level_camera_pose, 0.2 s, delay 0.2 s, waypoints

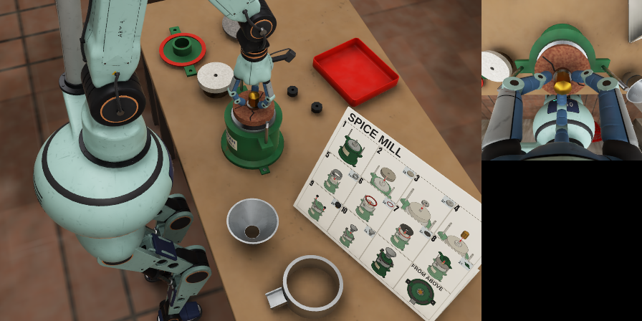R 33 1089 962, 0 100 0, -20 0 -98, 36, tips 0 -26 146, 23 13 147, -23 13 147. Base. Camera 1275, 0 82 58, 100 0 0
R508772491500600500480500402036t500500500i500500500m500500500 B500500500

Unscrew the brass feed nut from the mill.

R508772491500600500418500442036i501500500 B499500500
